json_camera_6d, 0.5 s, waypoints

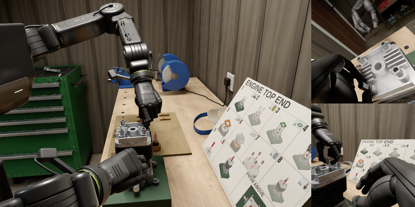R -63 130 476, -2 31 95, 85 -49 18, 11, tips 13 27 105, 18 51 105, 3 51 105, -10 52 102, -23 53 92. L -30 59 635, 3 93 37, -34 -34 88, 8, tips 15 -24 91, 15 -53 92, 5 -38 54, -8 -36 48, -19 -35 43. Base. Camera 462, -4 -94 -35
{"right": {"position": [-0.063, 0.130, 0.476], "rotation": [-0.520, -0.815, 0.256, 0.854, -0.489, 0.179], "gripper": 0.011, "thumb": [0.013, 0.027, 0.105], "index": [0.018, 0.051, 0.105], "middle": [0.003, 0.051, 0.105], "ring": [-0.010, 0.052, 0.102], "little": [-0.023, 0.053, 0.092]}, "left": {"position": [-0.030, 0.059, 0.635], "rotation": [-0.940, 0.151, -0.307, -0.341, -0.340, 0.876], "gripper": 0.008, "thumb": [0.015, -0.024, 0.091], "index": [0.015, -0.053, 0.092], "middle": [0.005, -0.038, 0.054], "ring": [-0.008, -0.036, 0.048], "little": [-0.019, -0.035, 0.043]}, "base": [0.000, 0.000, 0.000]}

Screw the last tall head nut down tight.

{"right": {"position": [-0.063, 0.130, 0.476], "rotation": [-0.520, -0.815, 0.257, 0.854, -0.488, 0.179], "gripper": 0.011, "thumb": [0.013, 0.027, 0.105], "index": [0.018, 0.052, 0.106], "middle": [0.003, 0.052, 0.105], "ring": [-0.010, 0.051, 0.102], "little": [-0.023, 0.054, 0.092]}, "left": {"position": [-0.031, 0.057, 0.637], "rotation": [-0.093, 0.356, -0.930, -0.995, -0.007, 0.097], "gripper": 0.007, "thumb": [0.015, -0.027, 0.091], "index": [0.015, -0.054, 0.092], "middle": [0.005, -0.037, 0.061], "ring": [-0.008, -0.034, 0.054], "little": [-0.018, -0.033, 0.049]}, "base": [0.000, 0.000, 0.001]}
